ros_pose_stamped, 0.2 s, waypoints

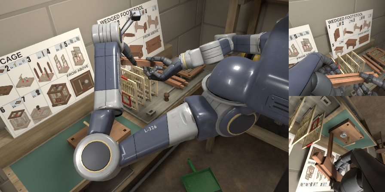R 470 70 317, 95 28 17, 4 43 -90, 16, tips 14 31 124, 24 61 126, 7 62 125, -10 40 59, -21 38 54. L 488 139 357, -8 -54 -84, -98 20 -3, 29, tips 15 -24 124, 21 -68 126, 4 -69 126, -13 -69 122, -27 -72 109. Base. Camera -68 610 751, 58 -54 -61, -72 -70 -5
right_pose: {position: {x: 0.4701, y: 0.0704, z: 0.3172}, orientation: {x: -0.425, y: 0.483, z: -0.323, w: 0.694}}
right_gripper: {position: 0.0155}
right_thumb: {thumb_x: 0.0139, thumb_y: 0.0309, thumb_z: 0.1240}
right_index: {index_x: 0.0245, index_y: 0.0608, index_z: 0.1258}
right_middle: {middle_x: 0.0067, middle_y: 0.0620, middle_z: 0.1251}
right_ring: {ring_x: -0.0096, ring_y: 0.0397, ring_z: 0.0587}
right_little: {little_x: -0.0206, little_y: 0.0383, little_z: 0.0540}
left_pose: {position: {x: 0.4879, y: 0.1393, z: 0.3573}, orientation: {x: 0.602, y: -0.747, z: 0.191, w: 0.210}}
left_gripper: {position: 0.0292}
left_thumb: {thumb_x: 0.0149, thumb_y: -0.0244, thumb_z: 0.1243}
left_index: {index_x: 0.0211, index_y: -0.0685, index_z: 0.1256}
left_middle: {middle_x: 0.0038, middle_y: -0.0686, middle_z: 0.1257}
left_ring: {ring_x: -0.0129, ring_y: -0.0695, ring_z: 0.1216}
left_little: {little_x: -0.0272, little_y: -0.0719, little_z: 0.1094}
base: {forward: 0.0000, left: 0.0000, turn_left: 0.000}

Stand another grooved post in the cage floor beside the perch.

right_pose: {position: {x: 0.4700, y: 0.0703, z: 0.3173}, orientation: {x: -0.425, y: 0.483, z: -0.323, w: 0.694}}
right_gripper: {position: 0.0010}
right_thumb: {thumb_x: 0.0173, thumb_y: 0.0538, thumb_z: 0.1160}
right_index: {index_x: 0.0215, index_y: 0.0491, index_z: 0.1214}
right_middle: {middle_x: 0.0054, middle_y: 0.0512, middle_z: 0.1201}
right_ring: {ring_x: -0.0098, ring_y: 0.0399, ring_z: 0.0582}
right_little: {little_x: -0.0197, little_y: 0.0381, little_z: 0.0548}
left_pose: {position: {x: 0.4879, y: 0.1389, z: 0.3566}, orientation: {x: 0.602, y: -0.747, z: 0.191, w: 0.210}}
left_gripper: {position: 0.0209}
left_thumb: {thumb_x: 0.0149, thumb_y: -0.0284, thumb_z: 0.1243}
left_index: {index_x: 0.0211, index_y: -0.0625, index_z: 0.1256}
left_middle: {middle_x: 0.0038, middle_y: -0.0626, middle_z: 0.1257}
left_ring: {ring_x: -0.0129, ring_y: -0.0645, ring_z: 0.1216}
left_little: {little_x: -0.0272, little_y: -0.0668, little_z: 0.1094}
base: {forward: 0.0000, left: -0.0001, turn_left: 0.000}
